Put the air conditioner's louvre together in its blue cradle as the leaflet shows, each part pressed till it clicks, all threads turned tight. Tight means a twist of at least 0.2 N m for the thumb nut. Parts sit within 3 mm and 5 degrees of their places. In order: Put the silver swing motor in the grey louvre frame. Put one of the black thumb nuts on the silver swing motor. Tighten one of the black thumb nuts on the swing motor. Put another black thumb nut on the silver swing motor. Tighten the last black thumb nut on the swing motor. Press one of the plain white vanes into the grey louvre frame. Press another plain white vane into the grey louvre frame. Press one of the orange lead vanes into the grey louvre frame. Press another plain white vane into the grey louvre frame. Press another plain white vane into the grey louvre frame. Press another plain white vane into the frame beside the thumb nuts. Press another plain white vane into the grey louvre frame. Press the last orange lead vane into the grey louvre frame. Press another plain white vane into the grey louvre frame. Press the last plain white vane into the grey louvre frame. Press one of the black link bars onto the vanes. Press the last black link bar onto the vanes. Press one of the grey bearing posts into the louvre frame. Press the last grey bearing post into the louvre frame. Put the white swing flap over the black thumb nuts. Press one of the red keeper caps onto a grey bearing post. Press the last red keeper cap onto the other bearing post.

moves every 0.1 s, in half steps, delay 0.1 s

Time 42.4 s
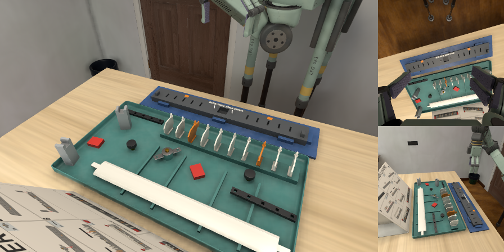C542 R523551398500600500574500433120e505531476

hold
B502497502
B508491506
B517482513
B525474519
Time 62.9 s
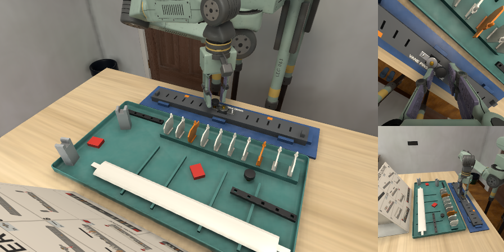C542 R518599392500600500409500459033e457557456

R500500500500376500500e499502498
R500500500500378500500e500500500
R500500500500376500500e501498502
R500500500500376500500e500500500
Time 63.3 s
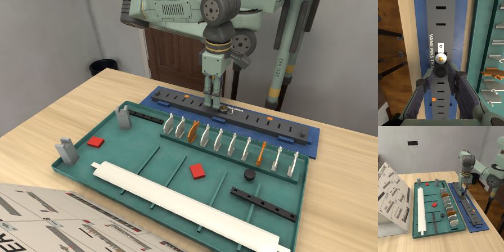C542 R518599392500600500475500403033e457557456

R500500500500376500500e499498503
R500500500500378500500e497504499
R500500500500378500500e498506496
R500500500500376500500e500500500
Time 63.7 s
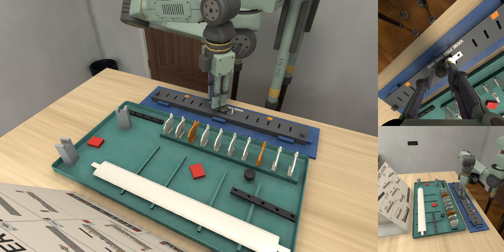C542 R518599392500600500560500420033e457558456

R500500500500374500500e503490505
R500500500500376500500e501496502
R500500500500376500500e494514494
R500500500498376501500e490540478
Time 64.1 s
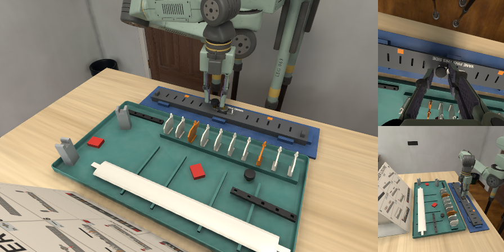C542 R518599392500600500600500497033e457558456

R500500500500392500485
R500502500500476500500
R500502500500566500500
R501500502500614500500e518428542
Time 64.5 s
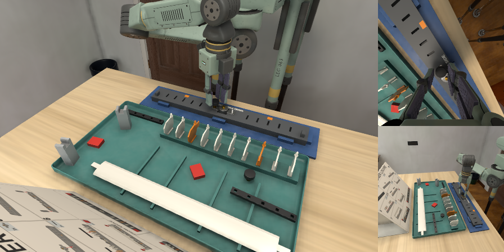C542 R518599392500600500592500538025e456561454

R500498500500622500500
R500498500500626500500e530418543
R500498500500626500500e521448527
R500498500500624500500e507482510
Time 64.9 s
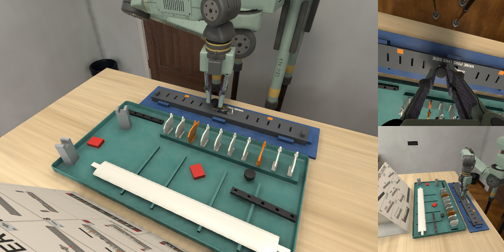C542 R518599392500600500588500453024e461546462

R500498500500622500500e499502498
R500498500500624500500e498504496
R500498500500624500500e499502498
R500498500499624498500e502496504
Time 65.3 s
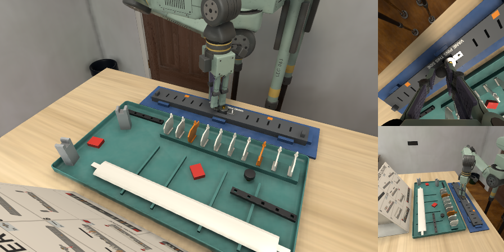C542 R518599392500600500519500402024e461547462

R500498500499624498500e504496503
R500498500500622500500e500500500
R500498500500624500500e499504498
R500498500500624500500e497504499
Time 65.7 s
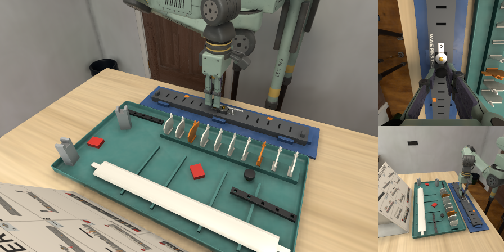C542 R518599392500600500445500417024e461546462

R500498500500624500500e499502498
R500498500500624500500e502494504
R500500500500624500500e502494504
R500498500500624500500e500500500
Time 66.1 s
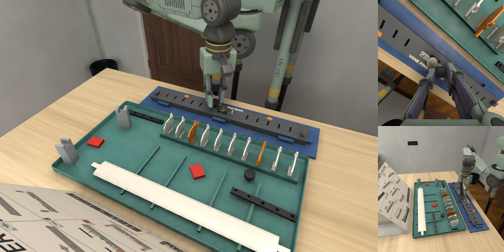C542 R518599392500600500400500503024e461546462

R500498500500622500500e497504499
R500498500500626500500e497504499
R500498500500626500500e498502501
R500498500500624500500e502496504
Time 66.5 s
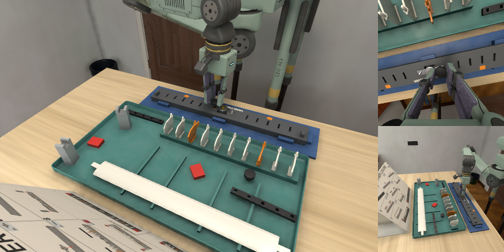C542 R518599392500600500440500580024e461547462

R500498500500622500500e502494504
R500498500500620500500e511476512
R500498500500614500500e509478513
R500498500500576500500e503494505
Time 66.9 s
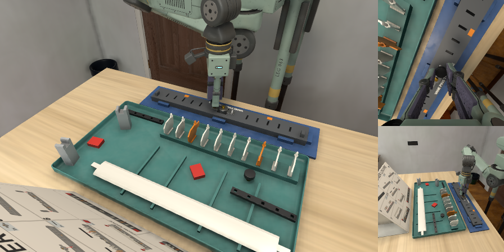C542 R518599392500600500524500597024e463543464

hold
hold
R500498500500500500500
R500498500500492500510
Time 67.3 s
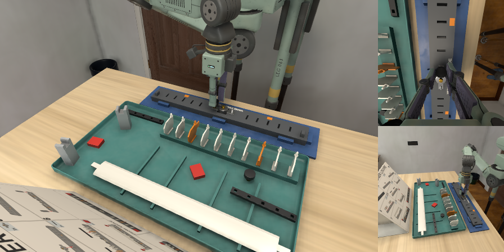C542 R518599392500600500544500590024e463544463

R500498500500450500500
R500500500500406500500e472562469
R500502500500384500500
R500502500500378500500e479556470
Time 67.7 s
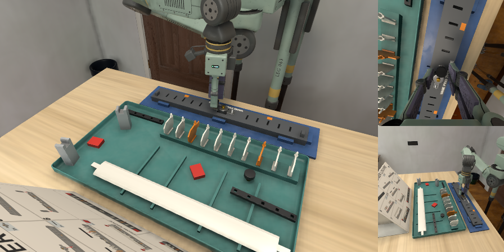C542 R518599392500600500501500600034e458554458

R501500502500376500500e493522488
R501500502500376500500e497510495
R500500500500376500500e498504496
R499500498498378501500e501496502
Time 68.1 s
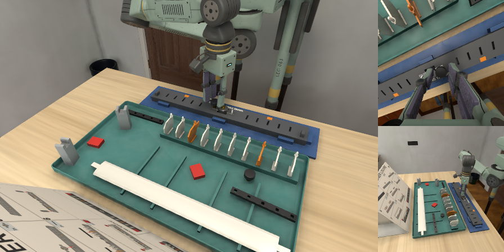C542 R518599392500600500423500564034e457558456

R500500500498376501500e503492505
R501500502500378500500e500502500
R500500500500376500500e501502497
R499500498500376500500e501500497
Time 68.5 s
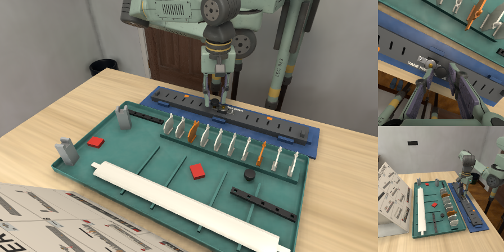C542 R518599392500600500402500479034e457557457

R500500500500378500500e500498500
R500500500500376500500e501496502
R500500500500376500500e502494504
R500500500500378500500e499504498
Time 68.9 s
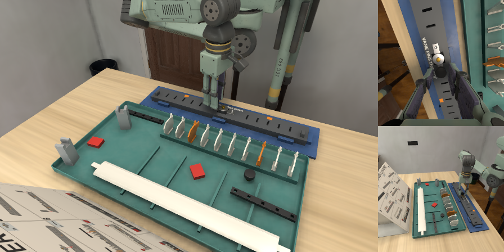C542 R518599392500600500455500411034e457557457

R500500500500376500500e498506496
R500500500498378501500e501498502
R500500500498378501500e501498502
R500500500500376500500e500500500
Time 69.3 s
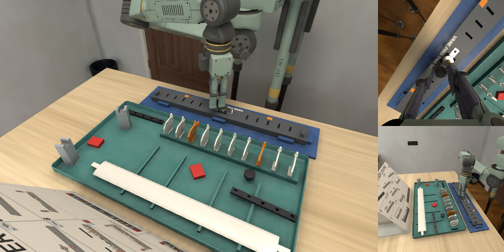C542 R518599392500600500530500405034e457557457

R500500500500376500500e501502497
R500500500500376500500e500500500
R500500500500376500500e500498500
R500500500500374500500e496516488
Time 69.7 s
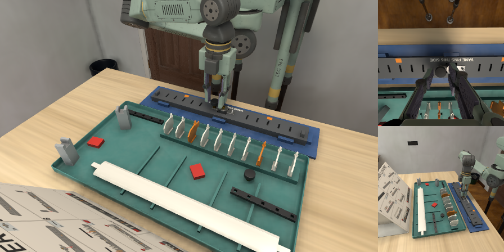C542 R518599392500600500597500474034e457557457

R500500500500374500500
R500500500500396500484
R500500500500478500500e499508494
R500500500501566502500
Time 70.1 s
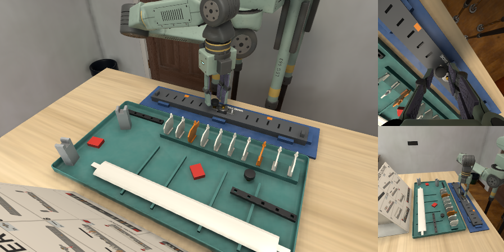C542 R518599392501600500587499550030e455565452

R501500502501614502500
R501500502500624500500e524424544
R501500502500622500500
R501500502500624500500e520450528
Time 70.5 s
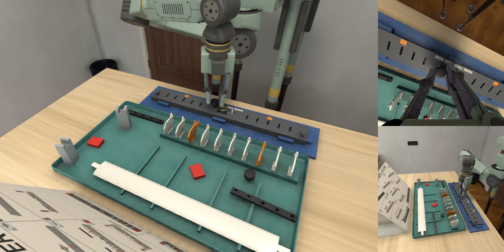C542 R518599392500600500597500474024e460550461

R501500502500624500500e511474512
R502500499500624500500e505488504
R502500499500624500500e503494501
R502500499500624500500e499500498
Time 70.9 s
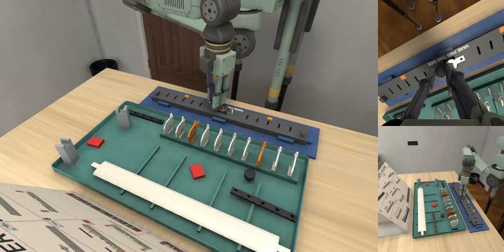C542 R518599392500600500539500408024e461546462

R502500499500620500500e497502499
R502500499500624500500e500498500
R502500499499622498500e501500502
R501500497499624498500e500500500
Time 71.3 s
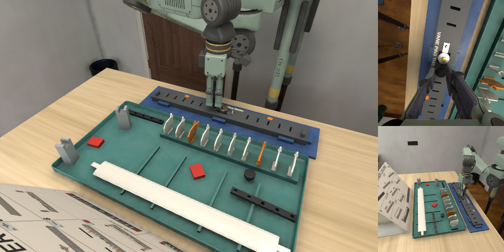C542 R518599392500600500453500412024e461546462

R501500497500622500500e499500498
R501500497500622500500e498504496
R499500498500624500500e497506499
R499500498500624500500e499500503
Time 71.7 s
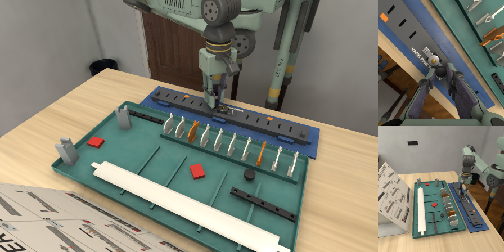C542 R518599392500600500402500480024e461546462

R499500498500626500500e501498502
R499500498498624501500e499500503
R499500498498622501500e498502501
R497500499500622500500e496504502
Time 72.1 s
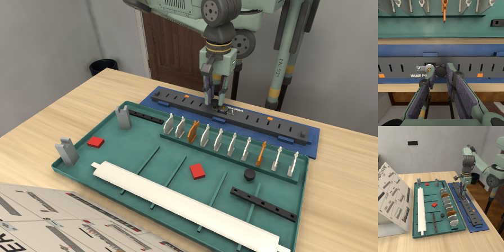C542 R518599392500600500417500556024e461546462

R497500499500624500500e497506499
R498500501500622500500e499500503
R498500501500622500500e508482511
R498500501500614500500
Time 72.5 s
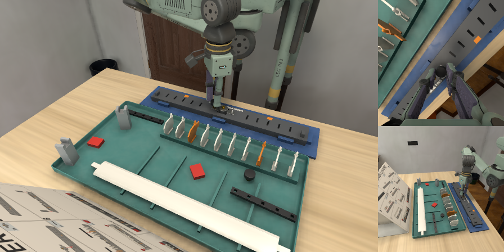C542 R518600392500600500502500600024e462545463

R498500501500572500500
R500500500500528500500
hold
hold
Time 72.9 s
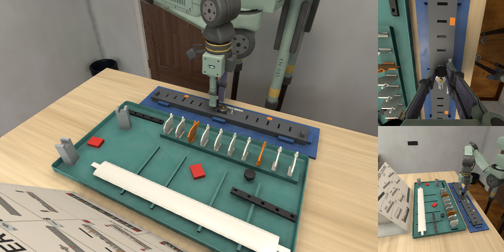C542 R518600392500600500545500590024e465540465

R500500500500450500510e480536484
R500500500500400500509
R500500500500380500500
R501500502498380501500e472576461
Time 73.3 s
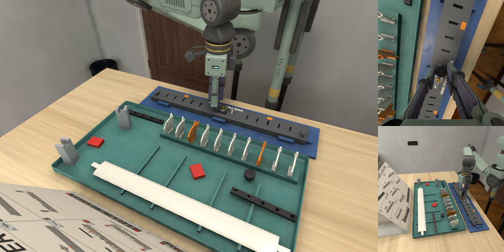C542 R518600392501600500511500599029e461546462

R500500500498376501500e482554471
R500500500500376500500e493522488
R500500500501378502500e498506492
R500500500501376502500e499502494
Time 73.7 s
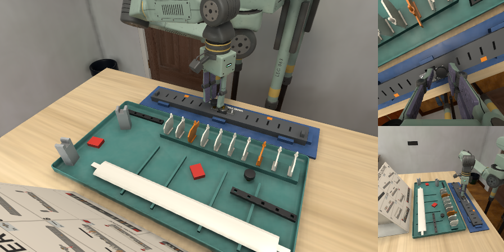C542 R518599392501600500423501564033e457557456

R500500500500374500500e499498503
R500500500500374500500e500496504
R500500500500376500500e501496502
R500500500500378500500e501496502
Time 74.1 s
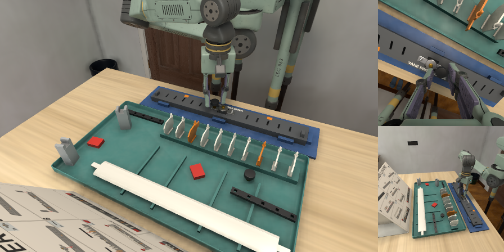C542 R518599392500600500402500479033e457557456

R500500500500378500500e498502501
R500500500498378501500e500502500
R500500500500376500500e501498502
R500500500500376500500e499504498
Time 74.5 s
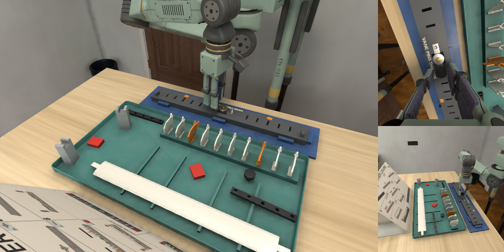C542 R518599392500600500444500417033e457557456

R500500500500378500500e498506496
R500500500500378500500e500500500
R500500500500376500500e502494504
R500500500500376500500e501496502
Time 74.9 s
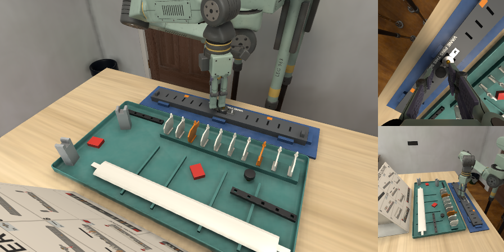C542 R518599392500600500530500405033e457558456

R500500500500376500500e501496502
R500500500500376500500e498506496
R500500500500376500500e498506496
R500500500500378500500e492526486
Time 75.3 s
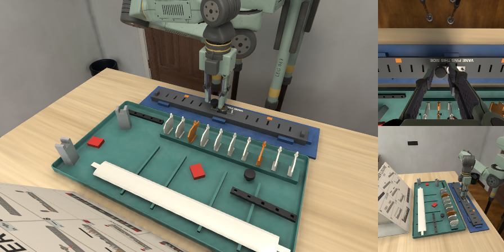C542 R518599392500600500597500475033e457558456

R500500500500378500500
R500500500500394500485e489560463
R500502500500476500500
R500500500500566500500
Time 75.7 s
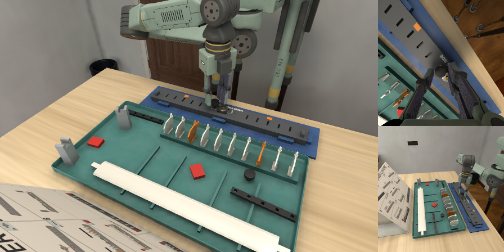C542 R518599392501600500588499547033e455566451

R500500500501614502500e516424542
R500500500500626500500
R500500500500626500500
R500500500500622500500
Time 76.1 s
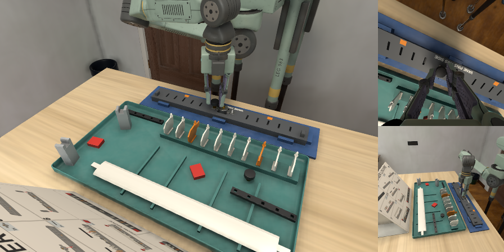C542 R518600392500600500596500473024e459551460

R500500500500620500500e518460520
R502500499500622500500e505488504
R502500499500624500500e498504496
R502500499500622500500e497508495
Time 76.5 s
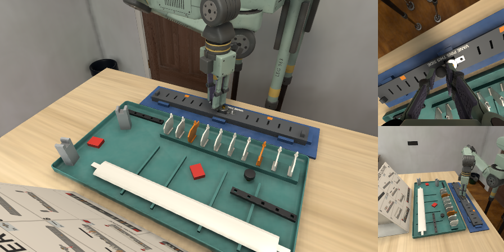C542 R518600392500600500539500408024e461546462

R500500500500622500500e500500500
R500500500500622500500e501494502
R502500499500624500500e500496500
R501500497500622500500e499502498
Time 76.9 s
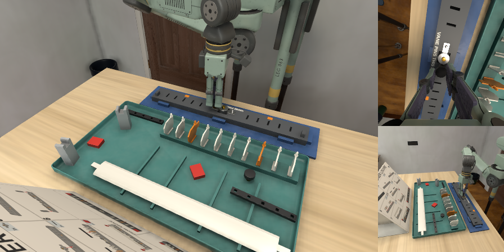C542 R518600392500600500453500411024e461546462

R499500498500622500500e498506496
R499500498499626498500e498508496
R499500498499622498500e500502500
R499500498500624500500e501496502
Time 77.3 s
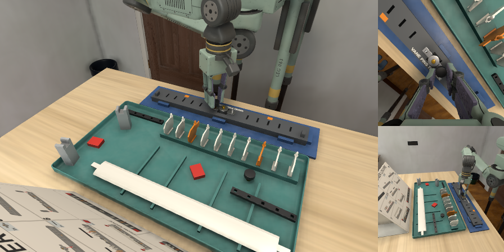C542 R518600392500600500402500480024e461547462

R499500498500624500500e501498502
R500500500500624500500e500502500
R500500500500624500500e497504499
R498500501499624498500e497508499
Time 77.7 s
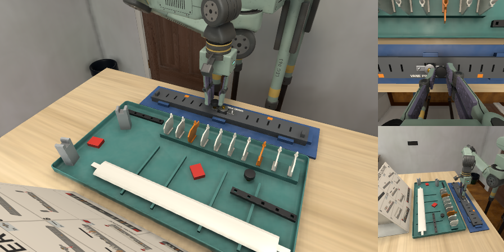C542 R518600392500600500423500564024e461546462

R498500501500626500500e499500503
R500500500500622500500e506488506
R500500500500624500500e504490507
R500500500500614500500e511476512
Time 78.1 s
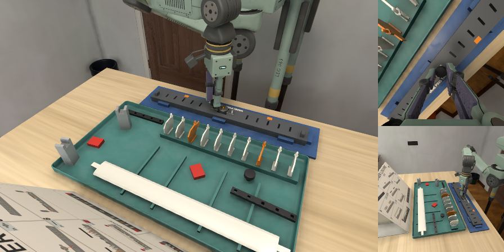C542 R518600392500600500502500600024e462545463

R498500501500574500500
R500500500500528500500
hold
R500500500
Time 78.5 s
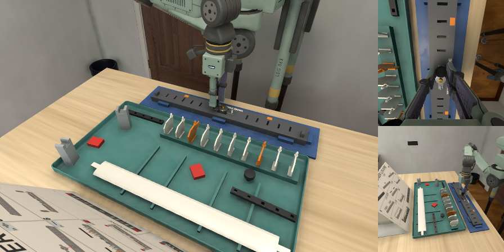C542 R518600392500600500545500589024e464541464

R500500500500492500510
R500500500500452500500
R500500500500408500500e471560472
R500500500500386500500
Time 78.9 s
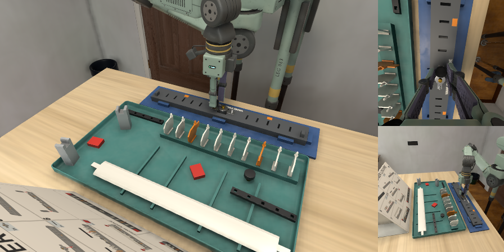C542 R518600392500600500523500597032e461548462

R500500500500382500500
R500500500500384500500e486540478
R500500500500380500500e496510493
R500500500498382501500e502498499
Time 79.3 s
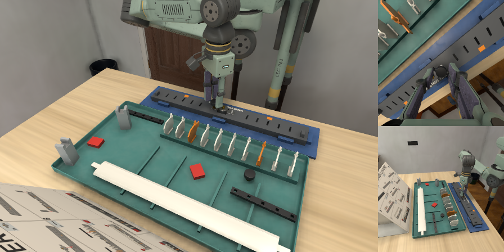C542 R518600392501600500442500582034e457557457

R500500500498380501500e501498502
R500500500500382500500e499502498
R500500500501382502500e500496500
R500500500500380500500e499504498
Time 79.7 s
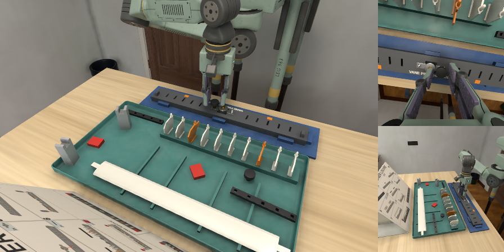C542 R518600392500600500400500508034e457557457

R500500500500382500500e500502500
R500500500500382500500e498502501
R500500500500384500500e500498500
R500500500500382500500e502492504
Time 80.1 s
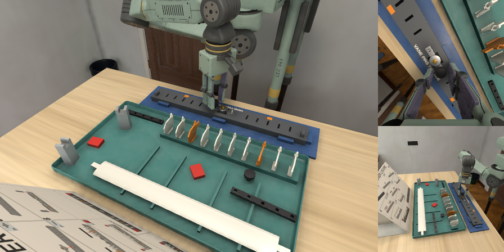C542 R518600392500600500421500438034e457557457

R500500500500380500500e499498503
R501500502500380500500e498508496
R500500500500380500500e498506496
R500500500500382500500e502492504
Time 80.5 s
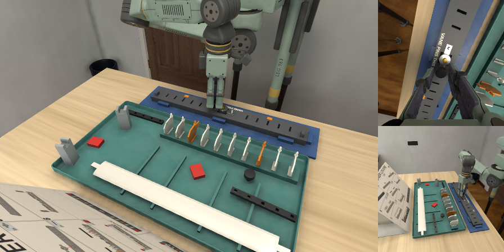C542 R518600392500600500506500400034e457557456

R500500500500382500500e500498500
R500500500500382500500e498502501
R500500500500396500484e502490508
R500500500500476500500
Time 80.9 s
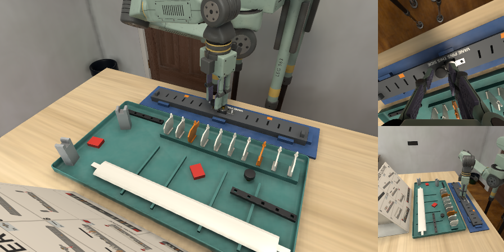C542 R518600392500600500579500439034e458556457

R500500500500564500500e522442532
R500500500500610500500e518450529
R500500500500618500500e512472514
R500500500500620500500e503490505
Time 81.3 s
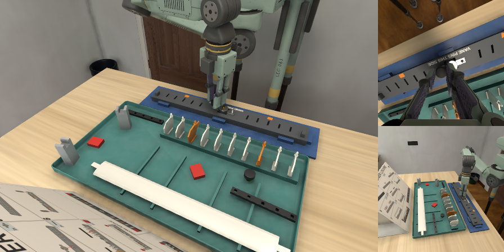C542 R518600392500600500547500412024e461547462

R500500500500620500500e501498502
R500500500500620500500e500502500
R500500500500618500500e499504498
R500500500500618500500e496506497
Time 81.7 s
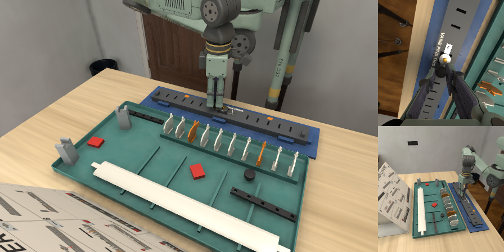C542 R518600392500600500462500407024e461547462

R500500500500618500500e501496502
R499500498500618500500e502496504
R498500501500620500500e500504500
R498500501500620500500e502500499
